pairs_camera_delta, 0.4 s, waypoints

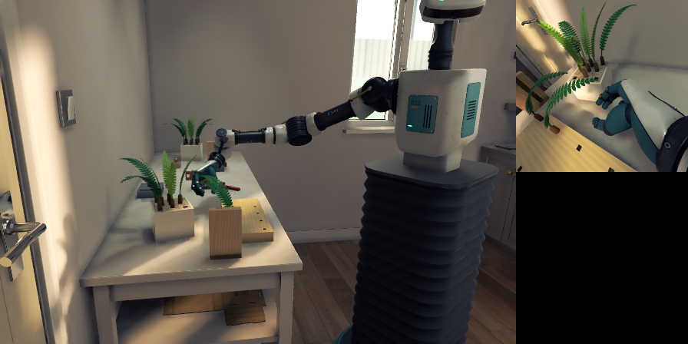R -186 71 1301, 26 83 -49, -94 10 -34, 25, tips 15 27 124, 24 67 126, 6 67 125, -10 40 66, -21 39 60. Base. Camera 1269, 1 -97 -26

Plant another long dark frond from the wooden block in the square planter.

position x=+75 y=+53 z=-68 rotation rx=-4.3 ry=-17.3 rz=-7.1 grip=-1 thumb thumb_x=+0 thumb_y=+0 thumb_z=+0 index index_x=+0 index_y=+0 index_z=+0 ring ring_x=+0 ring_y=+0 ring_z=+0 little little_x=+0 little_y=+0 little_z=-1 | base forward=+0 left=+0 turn_left=+0.0
